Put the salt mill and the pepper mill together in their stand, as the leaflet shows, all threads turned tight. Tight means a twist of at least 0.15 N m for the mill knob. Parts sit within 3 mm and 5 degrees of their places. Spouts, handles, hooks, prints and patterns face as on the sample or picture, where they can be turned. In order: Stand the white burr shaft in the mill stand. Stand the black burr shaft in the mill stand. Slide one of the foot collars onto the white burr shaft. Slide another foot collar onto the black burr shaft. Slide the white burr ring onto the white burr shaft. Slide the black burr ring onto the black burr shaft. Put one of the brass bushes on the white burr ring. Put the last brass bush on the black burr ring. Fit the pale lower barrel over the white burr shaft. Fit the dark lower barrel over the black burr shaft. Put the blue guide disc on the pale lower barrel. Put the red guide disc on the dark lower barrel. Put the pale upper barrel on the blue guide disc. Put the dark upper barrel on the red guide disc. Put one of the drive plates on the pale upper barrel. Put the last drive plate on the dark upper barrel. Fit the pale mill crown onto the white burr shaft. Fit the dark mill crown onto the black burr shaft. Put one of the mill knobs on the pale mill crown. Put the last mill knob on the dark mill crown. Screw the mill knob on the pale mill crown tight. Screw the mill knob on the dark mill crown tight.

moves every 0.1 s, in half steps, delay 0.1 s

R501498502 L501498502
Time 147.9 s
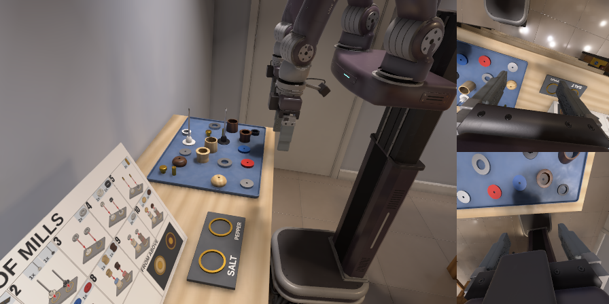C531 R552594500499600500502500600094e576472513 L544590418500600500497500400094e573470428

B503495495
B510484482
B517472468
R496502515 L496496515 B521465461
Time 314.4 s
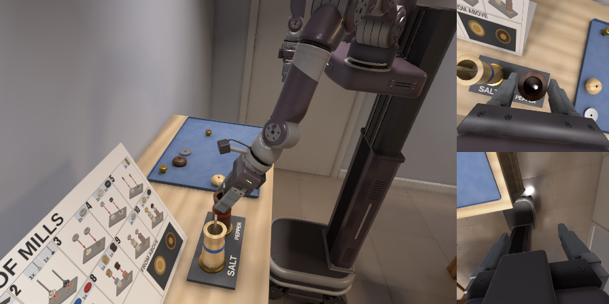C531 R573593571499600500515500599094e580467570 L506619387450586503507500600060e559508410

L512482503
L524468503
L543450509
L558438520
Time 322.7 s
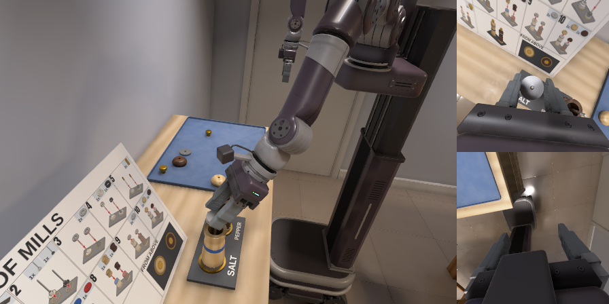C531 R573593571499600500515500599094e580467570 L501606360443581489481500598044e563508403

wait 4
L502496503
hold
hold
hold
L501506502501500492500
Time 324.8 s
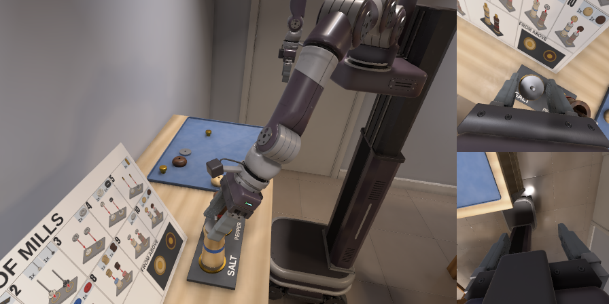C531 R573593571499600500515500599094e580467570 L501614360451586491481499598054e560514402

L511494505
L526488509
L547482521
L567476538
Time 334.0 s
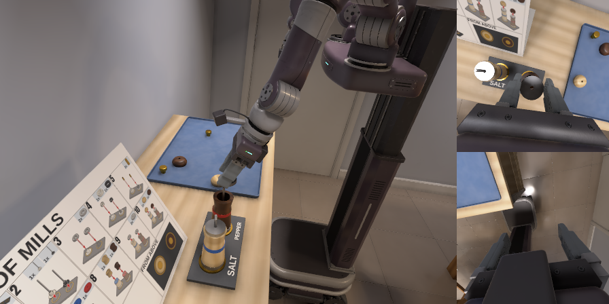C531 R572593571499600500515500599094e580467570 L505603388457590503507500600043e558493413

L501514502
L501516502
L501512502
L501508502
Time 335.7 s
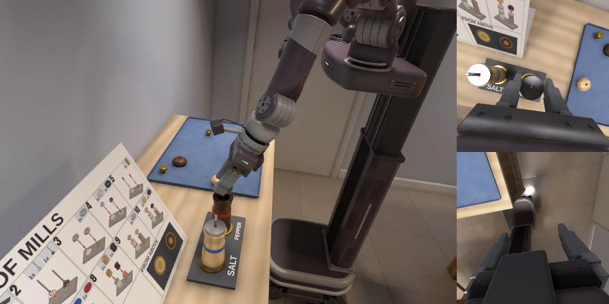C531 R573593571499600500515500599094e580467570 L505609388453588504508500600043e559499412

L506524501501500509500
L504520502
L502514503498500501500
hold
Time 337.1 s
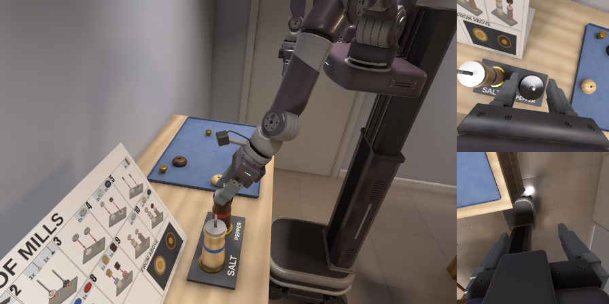C531 R573593571499600500515500599094e580467570 L505614388450586504508500600054e560504411

L534486503
L556480509
L572478522
L559486544500504500500
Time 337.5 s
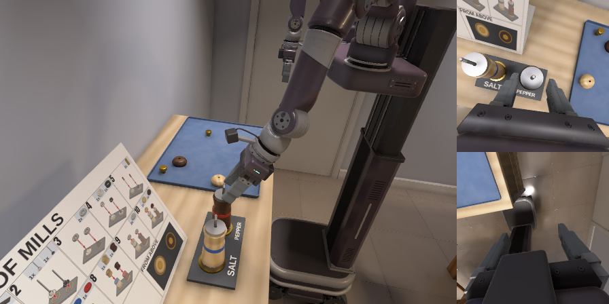C531 R572593571499600500515500599094e580467570 L512611388450586504508500600054e564501411

L532500566502512499500
L503516579502524499500
L482524582500532500500
L471528580500536500500
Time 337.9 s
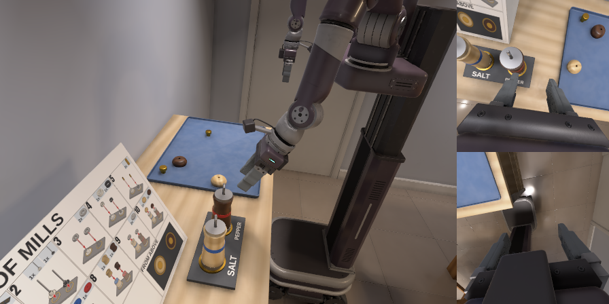C531 R573593571499600500515500599094e580467570 L519612403450586510520500598054e565499417

L470530578500536500510
L469530577500536500500
L467530575501536502500
L469532574501536502500
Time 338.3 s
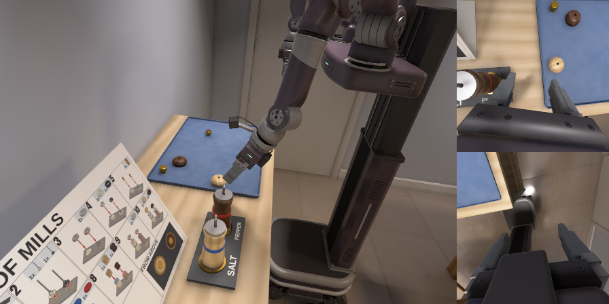C531 R573593571499600500515500599094e580467570 L511619419455587522545501589064e556506422

L471534573500536500500
L474532570500528500500
L479532567501518502500
L490524551501508502500
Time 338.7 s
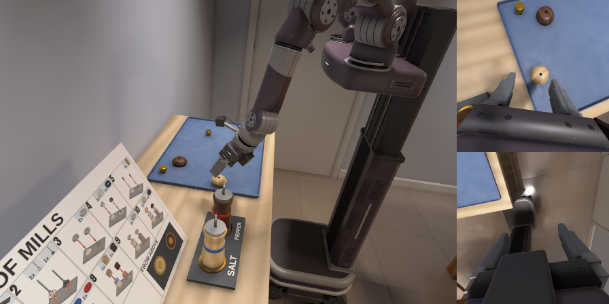C531 R572593571499600500515500599094e580467570 L505627435462587532565500576064e549513429

L498514531
L500504514
L501500504500500500500
hold
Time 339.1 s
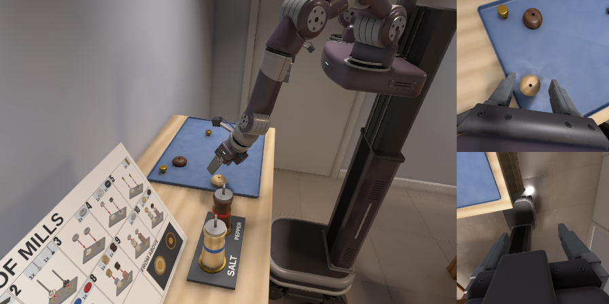C531 R573593571499600500515500599094e580467570 L504630441462586533566500575064e548515432

hold
hold
hold
L503518500
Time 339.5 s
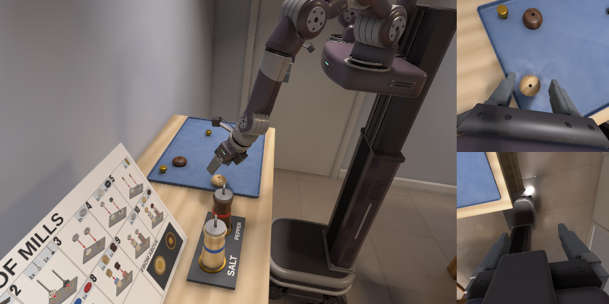C531 R573593571499600500515500599094e580467570 L503630441462586534567500575064e548516432

L503542500
L503554500
L502550499
L503534500
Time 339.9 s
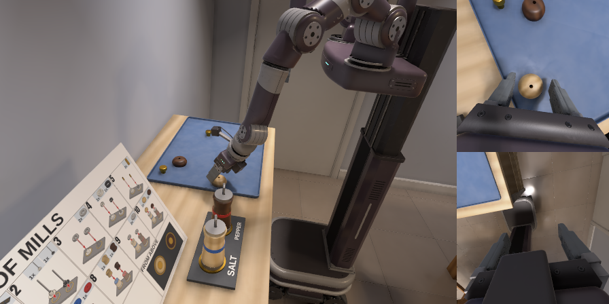C531 R573593571499600500515500599094e580467570 L503639441463586534567500575064e547523432

L503514500
hold
hold
hold
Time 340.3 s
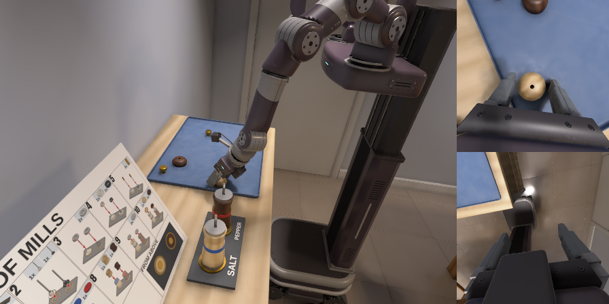C531 R573593571499600500515500599094e580467570 L504643441462586534566500575064e547528431

L501500502500500500460
L501500502500500500460
L503498500500500500460
L503498500498500501490
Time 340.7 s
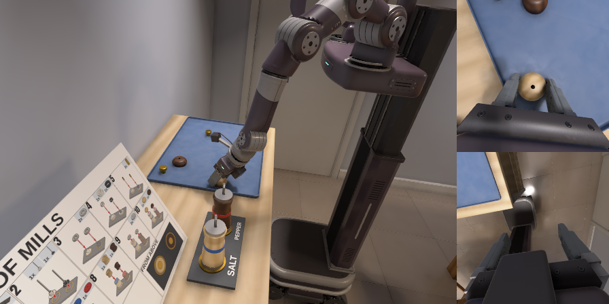C531 R573593571499600500515500599094e580467570 L504643441462586534566500575051e547528432

L503498500498500501490
L501498502500500500490
hold
hold
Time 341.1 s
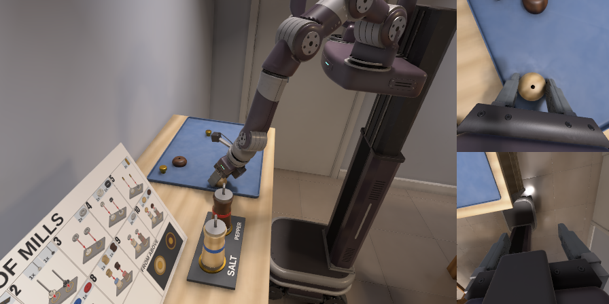C531 R573593571499600500515500599094e580467570 L503643441462586533566500575051e547528432

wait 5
L503500500
hold
hold
L504486495
L510468486
L520444466500496500500
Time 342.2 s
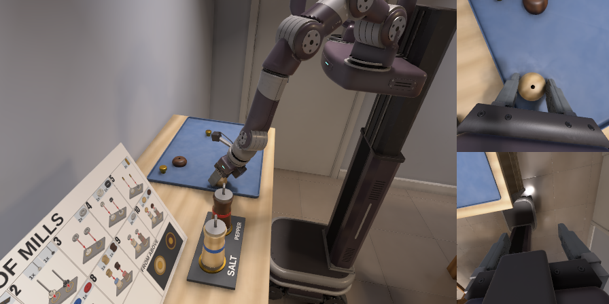C531 R573593571499600500515500599094e580467570 L504641440462586533566500575051e547527431

L530428449500492500500
L533424437499482498500
L534430431500470497500
L533434425500464497500
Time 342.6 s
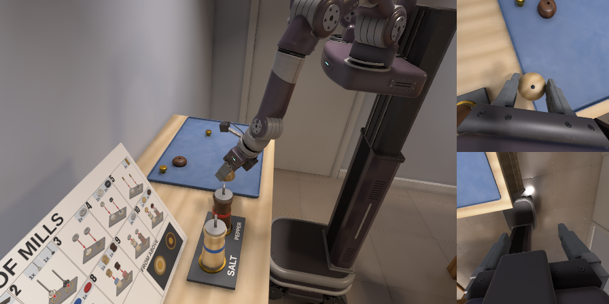C531 R573593571499600500515500599094e580467570 L511625426458587527556500583051e555510424

L530438422499462496500
L527444421499462496500
L524444417498462497500
L520446412498462497500
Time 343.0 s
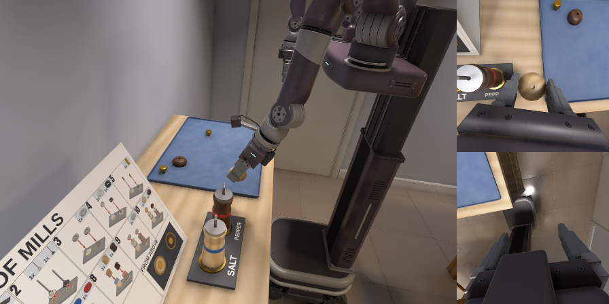C531 R573593571499600500515500599094e580467570 L516613408454588514530500595051e563498418

L518452411499462496500
L510456407499462496500
L502460403499462498500
L491468401499460498500
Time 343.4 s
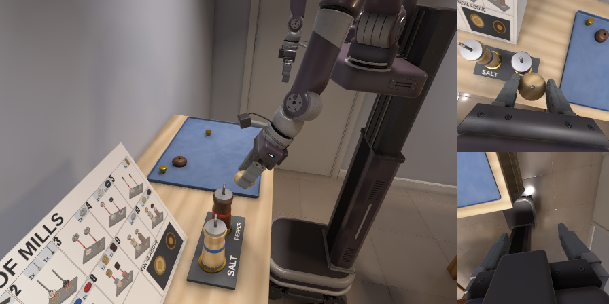C531 R573593571499600500515500599094e580467570 L518604391454589503506499600051e566492414

L481474401499462498500
L470484411499474498500
L461492422499484498500
L466498446
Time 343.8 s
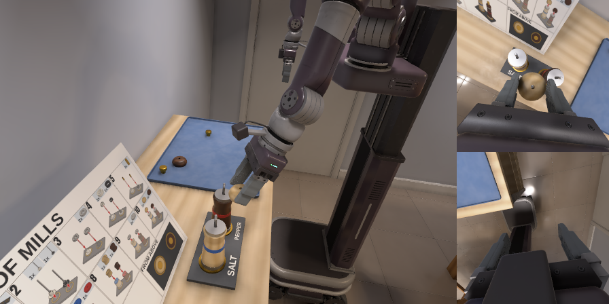C531 R573593571499600500515500599094e579467570 L512600369457590493482499598051e564494406

L477500467
L488498487
hold
hold
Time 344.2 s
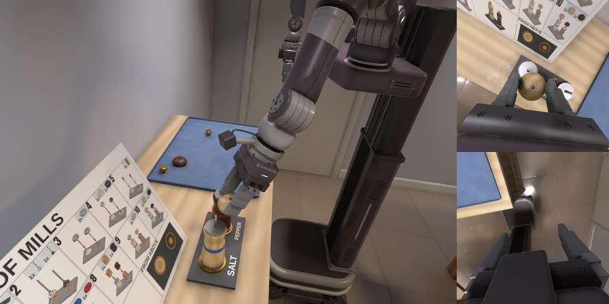C531 R573593571499600500515500599094e580467570 L509601364457590492481499598051e563497405

hold
L487498492
L473500483
L470502482
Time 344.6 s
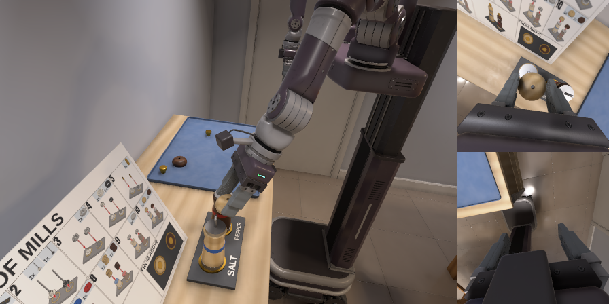C531 R573593571499600500515500599094e580467570 L506601362457590493481499598051e562499404

L474504484
L486508490
L496510498
L498512501
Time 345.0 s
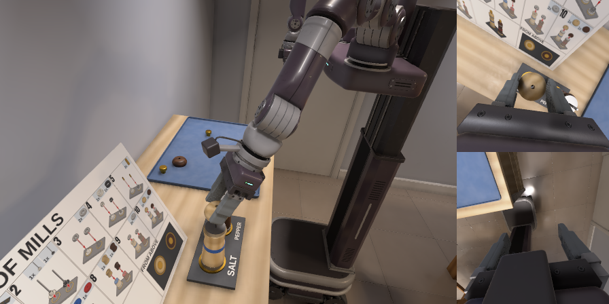C531 R573593571499600500515500599094e580467570 L502603360457590492481499598051e560504404

L500516503
L501514502
L501508502
L501502502
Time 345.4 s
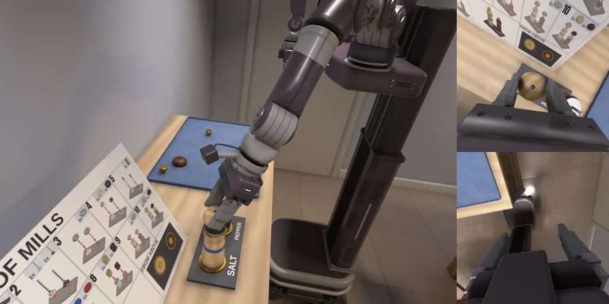C531 R573593571499600500515500599094e580467570 L501607360457590492481499598051e560508403

hold
hold
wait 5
L504502502499500506500
L505508504497500510500
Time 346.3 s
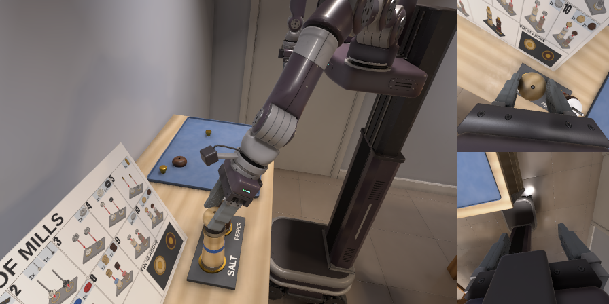C531 R573593571499600500515500599094e580467570 L501607360456590492481499598051e560508403

L505512504497500510500
L506514501499500508500
L506512501
L504510502
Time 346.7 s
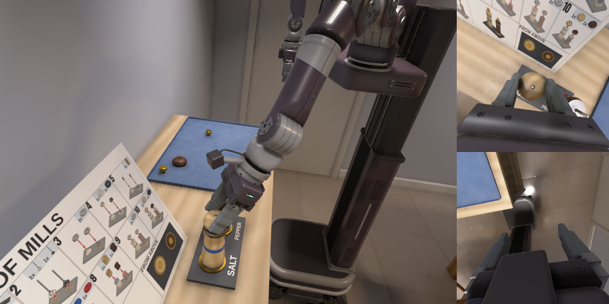C531 R573593571499600500515500599094e580467570 L502610360451587491481500598051e561510403

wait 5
L504500502
hold
hold
L502500503500500500510
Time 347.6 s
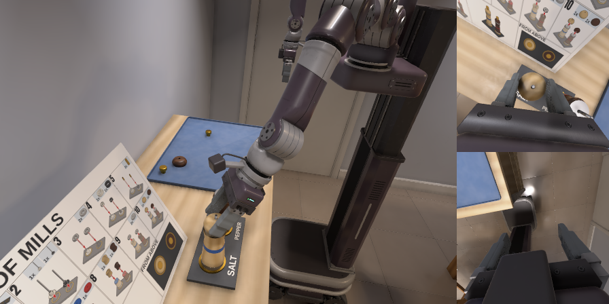C531 R573593571499600500515500599094e580467570 L502611360450586491481500598051e561511402

hold
hold
L503496500
L512492503
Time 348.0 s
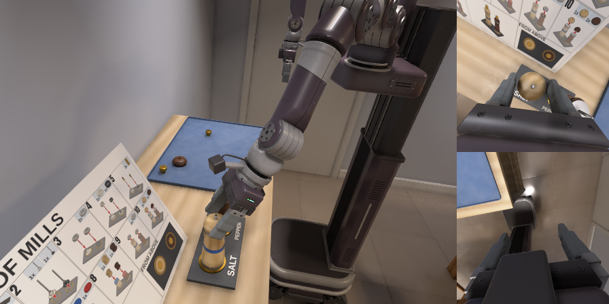C531 R573593571499600500515500599094e580467570 L502612360450586491481499598061e561511402

L525484507
L546472516
L571460528
L583458547500502500500
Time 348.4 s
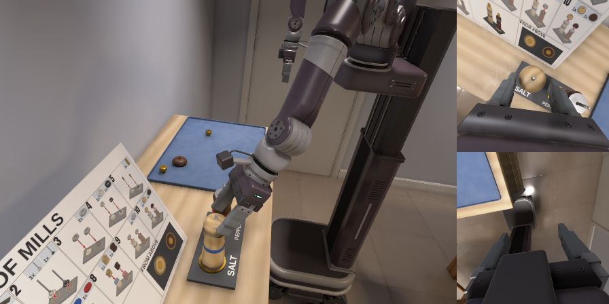C531 R573593571499600500515500599094e580467570 L507609361450586491481500598061e563506402

L580466571502506499500
L558480591502512499500
L526500609502520499500
L497516616502526499500
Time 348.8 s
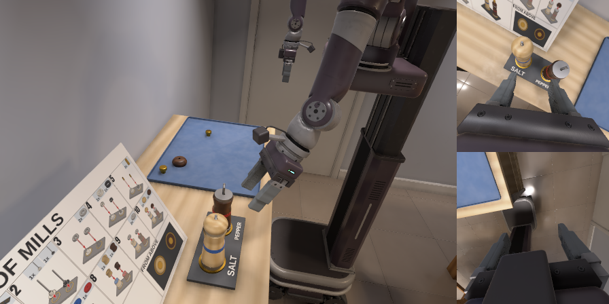C531 R573593571499600500515500599094e580467570 L523602377450586493487500599061e571492410

L474526612502526499500
L461530604502526499500
L453534603500528500500
L447534602501528502500
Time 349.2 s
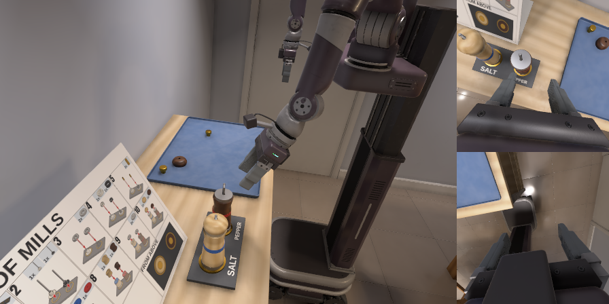C531 R573593571499600500515500599094e580467570 L518607398450587502503500600061e567494417

L444532597501528502500
L440532595501528502505
L436530593501526502500
L435530591500526500500
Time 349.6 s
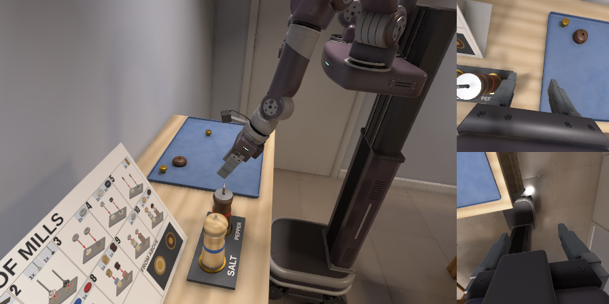C531 R573593571499600500515500599094e580467570 L506615418451586512524500597063e556501426

L435528588500526500500
L435528588501526502500
L434526587501526502500
L431526586501526502500
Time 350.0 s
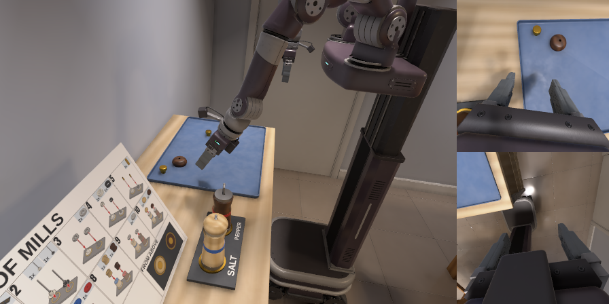C531 R573593571499600500515500599094e580467570 L490623440455587522544500590066e543511439

L428524586500524503500
L431522582500516503500
L434520577501510502500
L447514560
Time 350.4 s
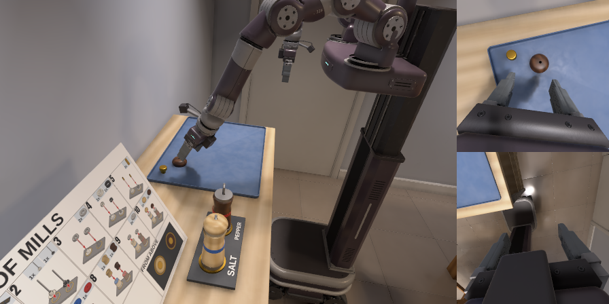C531 R573593571499600500515500599094e580467570 L475628458459587529557500582066e534521449

L463508541
L481502521
L491498509
L500498503
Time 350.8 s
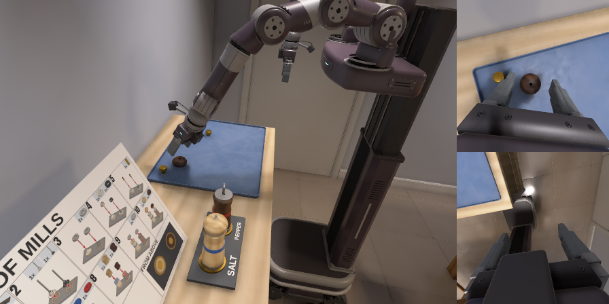C531 R573593572499600500515500599094e580467570 L468630465459586529558500582066e532524453

hold
hold
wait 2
L502498499
hold
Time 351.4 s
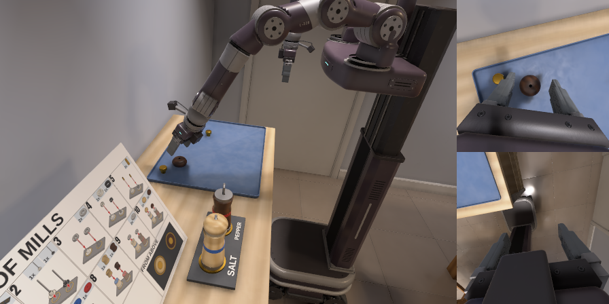C531 R573593572499600500515500599094e580467570 L467630465459586529558500582066e532524453

hold
hold
L503518500
L503542500
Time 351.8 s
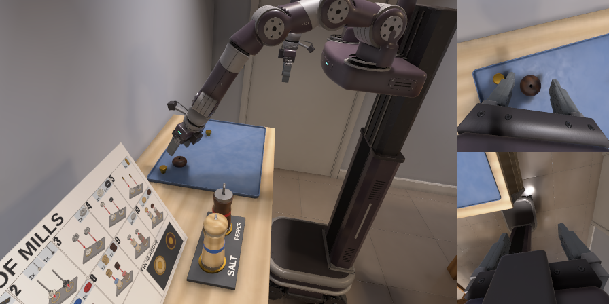C531 R573593572499600500515500599094e580467570 L467632465459586530558500582066e532526453

L503554500
L502550499
L504536499
L503514500
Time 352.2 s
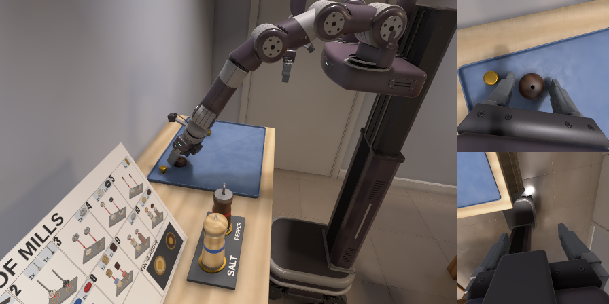C531 R573593571499600500515500599094e580467570 L468643465459586530558499581066e533537453

L503502500
L503500500
hold
L503498500500500500460
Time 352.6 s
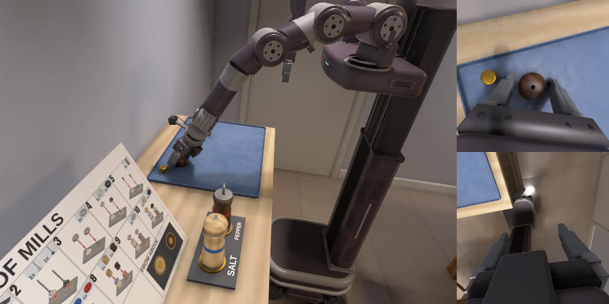C531 R573593572499600500515500599094e580467570 L468643465459586530558500582066e533538453

L503498500500500500460
L503498500500500500460
L503498500500500500490
L503498500500500500490
L503498500500498500490
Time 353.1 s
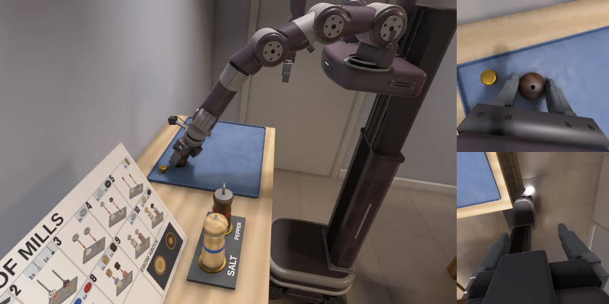C531 R573593571499600500515500599094e580467570 L468643465459586530558500582051e533538453

hold
hold
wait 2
L508484494
L514466485
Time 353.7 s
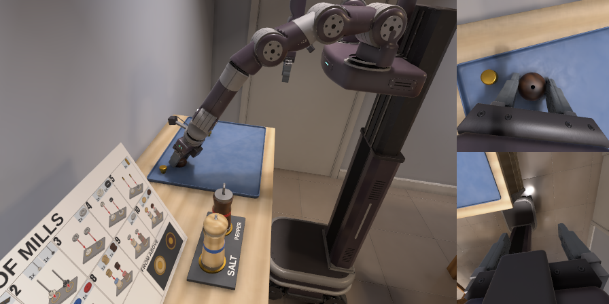C531 R573593571499600500515500599094e580467570 L468643465459586529557499582051e533538453

L528446467
L546434450500496500500
L553432437499490498500
L559434431498484497500
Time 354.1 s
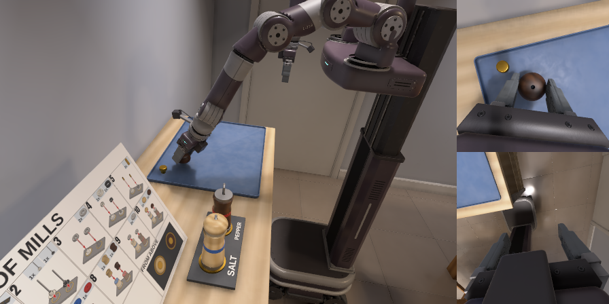C531 R573593571499600500515500599094e580467570 L474631457457586528555500584051e536521446

L561436427499478496500
L560442425499478496500
L562444421499478496500
L562446419498478497500
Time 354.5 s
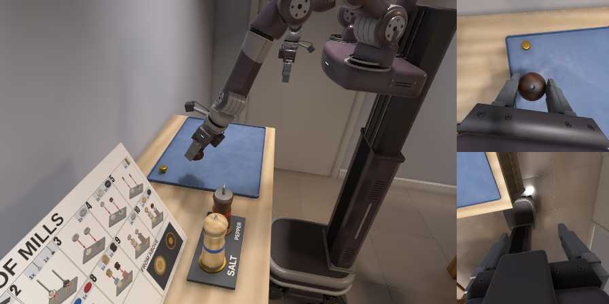C531 R573593571499600500515500599094e580467570 L485620442456587521543500590051e542509440

L561450417498476497500
L558452417499476496500
L559454414499478496500
L558458409499478496500
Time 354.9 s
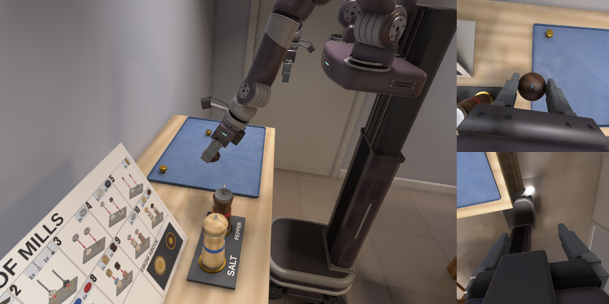C531 R573593571499600500515500599094e580467570 L499608422455588512525500597051e554494429

L555464409499478496500
L551470407498478497500
L544478407499484498500
L534488417499492498500
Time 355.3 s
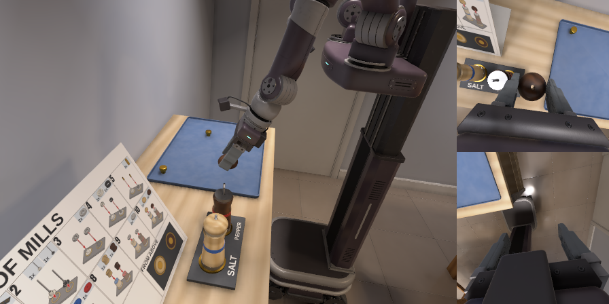C531 R573593571499600500515500599094e579467570 L510601402455589505510500599051e561488419

L522496438499496498500
L513500459
L506500481
hold
